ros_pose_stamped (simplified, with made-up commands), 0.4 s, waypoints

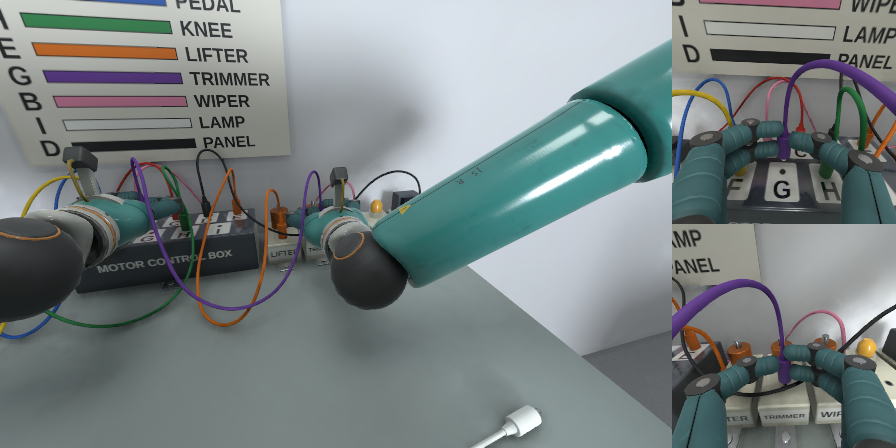R 638 -38 887, 98 13 -13, 13 -99 0, 6, tips 0 -13 130, 12 8 131, -12 12 131. L 621 230 919, 98 14 -13, 14 -99 -1, 6, tips 0 13 129, 12 -9 130, -12 -12 131. Base. Head -7 25. Camera 199 -11 1063, 90 -11 -42, -12 -99 0
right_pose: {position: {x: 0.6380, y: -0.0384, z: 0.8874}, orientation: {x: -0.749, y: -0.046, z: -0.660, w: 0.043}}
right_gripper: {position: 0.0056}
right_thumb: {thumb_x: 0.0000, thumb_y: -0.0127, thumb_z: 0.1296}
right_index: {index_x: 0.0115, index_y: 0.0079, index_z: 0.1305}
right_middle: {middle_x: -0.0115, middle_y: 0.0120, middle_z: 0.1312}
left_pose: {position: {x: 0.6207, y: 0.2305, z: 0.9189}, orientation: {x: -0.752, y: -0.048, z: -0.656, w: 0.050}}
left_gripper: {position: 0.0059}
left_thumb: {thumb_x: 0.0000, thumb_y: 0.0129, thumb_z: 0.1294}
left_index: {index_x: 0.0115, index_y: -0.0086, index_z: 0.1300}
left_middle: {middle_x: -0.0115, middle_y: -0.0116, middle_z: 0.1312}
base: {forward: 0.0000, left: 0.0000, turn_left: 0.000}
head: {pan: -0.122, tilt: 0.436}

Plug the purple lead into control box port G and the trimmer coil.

right_pose: {position: {x: 0.6342, y: -0.0395, z: 0.8756}, orientation: {x: -0.745, y: -0.047, z: -0.664, w: 0.043}}
right_gripper: {position: 0.0000}
right_thumb: {thumb_x: 0.0000, thumb_y: 0.0004, thumb_z: 0.1214}
right_index: {index_x: 0.0115, index_y: -0.0021, index_z: 0.1245}
right_middle: {middle_x: -0.0115, middle_y: 0.0000, middle_z: 0.1249}
left_pose: {position: {x: 0.6208, y: 0.2305, z: 0.9188}, orientation: {x: -0.752, y: -0.049, z: -0.656, w: 0.050}}
left_gripper: {position: 0.0000}
left_thumb: {thumb_x: 0.0000, thumb_y: 0.0007, thumb_z: 0.1221}
left_index: {index_x: 0.0115, index_y: 0.0005, index_z: 0.1254}
left_middle: {middle_x: -0.0115, middle_y: 0.0002, middle_z: 0.1249}
head: {pan: -0.120, tilt: 0.436}
